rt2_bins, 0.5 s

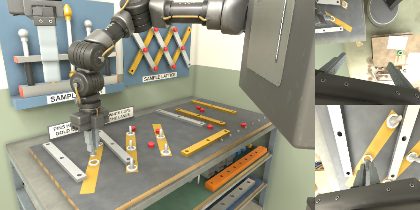R 556 -180 81, 0 0 -100, -49 -87 0, 11. L 483 108 377, 0 0 -100, -54 84 0, 110. Camera 265 456 433, 13 -95 -30, -99 -14 1

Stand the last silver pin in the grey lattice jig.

0 128 128 115 128 128 128 255 128 128 128 128 128 128 0
